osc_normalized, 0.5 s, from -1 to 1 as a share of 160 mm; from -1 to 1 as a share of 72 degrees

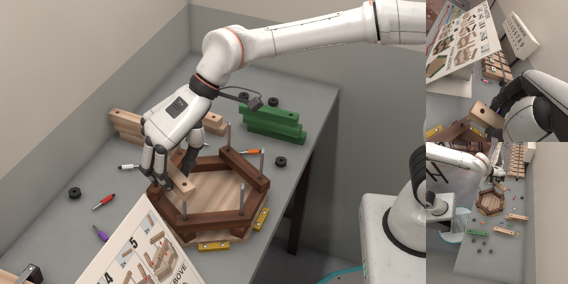R 624 95 180, 7 0 -100, 71 70 5, 23, tips 22 43 176, 34 87 178, 9 88 178, -14 60 80, -31 59 72. Base. Camera 424 879 969, 11 -75 -65, -99 -15 0

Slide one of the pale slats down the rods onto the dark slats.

[0.000, 0.001, -0.057, 0.001, 0.004, 0.000, 0.87, 0.000, 0.000, 0.000, 0.000, 0.000, 0.000, 0.000, 0.000, 0.000, 0.000, 0.000, 0.000, 0.000, 0.000, 0.000, 0.000, 0.000, 0.000]
